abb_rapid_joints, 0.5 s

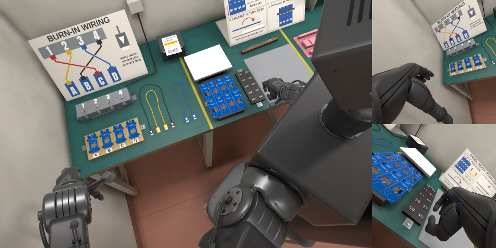R joints -52 26 -3 138 -26 -58 65, 248 -293 882, 11 -6 -99, 86 -49 13, 4, tips 15 27 90, 15 52 91, 5 36 62, -8 33 56, -18 33 50. L joints 31 109 -34 129 79 -47 39, 412 386 1157, 0 0 -100, -100 0 0, 81, tips 13 10 103, 18 -89 104, 3 -90 105, -11 -90 102, -24 -88 86. Torso joints 842. Base. Camera 113 267 1738, 33 -26 -91, -76 -65 -9
T_ROB_R: MoveAbsJ [-52.0,26.1,-3.2,137.9,-26.4,-58.1,64.9], vmax, fine, tool0;
T_ROB_R: g_MoveTo 4.1;
T_ROB_R: Set_thumb [14.7,27.3,90.3];
T_ROB_R: Set_index [14.9,51.7,91.4];
T_ROB_R: Set_middle [5.2,36.3,62.3];
T_ROB_R: Set_ring [-8.3,33.5,55.8];
T_ROB_R: Set_little [-18.1,32.6,50.4];
T_ROB_L: MoveAbsJ [30.9,108.5,-34.0,129.0,79.0,-47.4,38.5], vmax, fine, tool0;
T_ROB_L: g_MoveTo 80.6;
T_ROB_L: Set_thumb [12.6,10.4,103.3];
T_ROB_L: Set_index [17.7,-89.0,104.3];
T_ROB_L: Set_middle [3.3,-89.5,105.3];
T_ROB_L: Set_ring [-10.6,-90.1,102.1];
T_ROB_L: Set_little [-23.7,-87.9,85.7];
Set_torso [842.3];
Set_base [0.0,0.0,0.0];

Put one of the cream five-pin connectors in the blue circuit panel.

T_ROB_R: MoveAbsJ [-44.1,26.2,-5.5,127.0,-20.0,-56.5,63.2], vmax, fine, tool0;
T_ROB_R: g_MoveTo 4.3;
T_ROB_R: Set_thumb [14.0,26.9,90.7];
T_ROB_R: Set_index [14.7,51.8,91.5];
T_ROB_R: Set_middle [4.6,36.3,62.1];
T_ROB_R: Set_ring [-8.3,33.5,55.9];
T_ROB_R: Set_little [-17.9,32.6,50.4];
T_ROB_L: MoveAbsJ [30.9,108.6,-34.1,129.0,79.0,-47.3,38.5], vmax, fine, tool0;
